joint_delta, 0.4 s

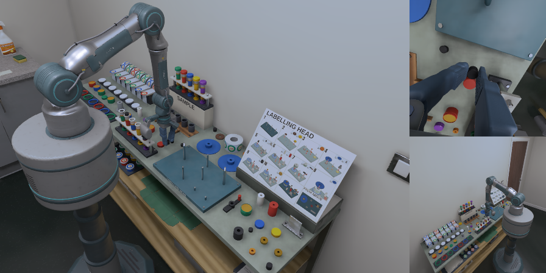R joints 1 63 116 -1 1 -87, 464 -9 922, 0 0 -100, -100 5 0, 20. Torso joints 470. Base. Camera -286 -1028 1902, 57 56 -60, 71 -70 2

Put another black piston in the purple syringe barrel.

R444332638509532548498 B500500500
